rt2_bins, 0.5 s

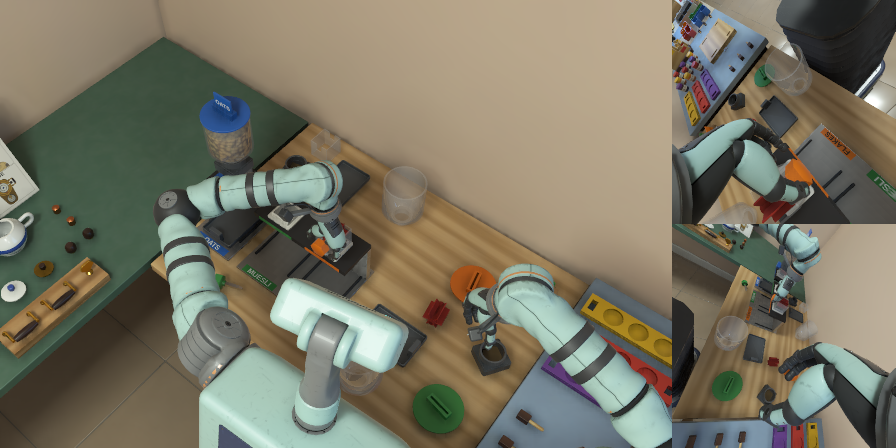R 364 -133 402, -14 -18 -97, 58 78 -23, 46, tips 13 10 104, 18 69 105, 3 69 105. L 451 266 217, 5 45 -89, 4 89 45, 31, tips 13 -9 104, 13 -69 105, 5 -37 62. Base. Camera -240 -276 1478, 48 35 -80, 58 -81 -1

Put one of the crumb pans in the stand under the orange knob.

0 128 128 128 128 128 128 108 128 128 128 128 128 128 128 128 128 128 128 128 128 128 128 19 128 144 127 131 112 128 126 93 163 128 128 128
